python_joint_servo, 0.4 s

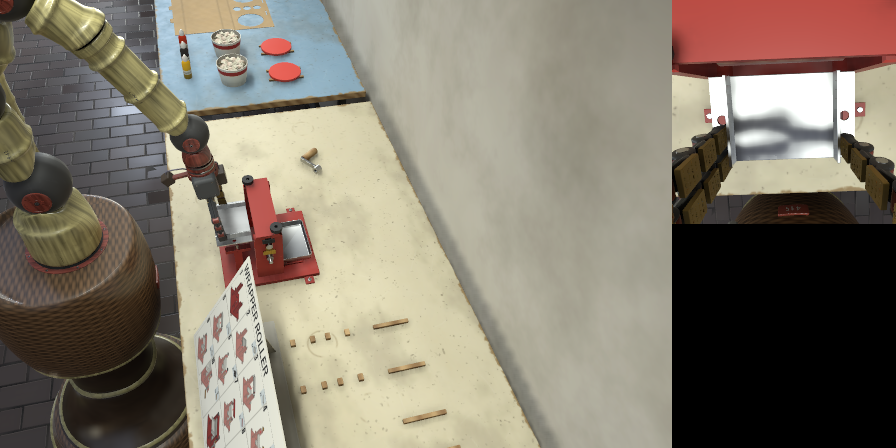R joints -1 -11 33 129 0 23 1, 385 7 148, 12 0 -99, -1 -100 -1, 104. Torso joints 221. Base. Camera 383 -959 1176, 20 64 -74, 97 -26 4
arm.servo_j([-0.017, -0.198, 0.578, 2.243, 0.006, 0.399, 0.024])
arm.gripper.move(0.104)
torso.move(0.221)
base.move(0.000, 0.000, 0.000)

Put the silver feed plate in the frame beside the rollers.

arm.servo_j([-0.018, -0.187, 0.585, 2.233, 0.001, 0.388, 0.029])
arm.gripper.move(0.094)
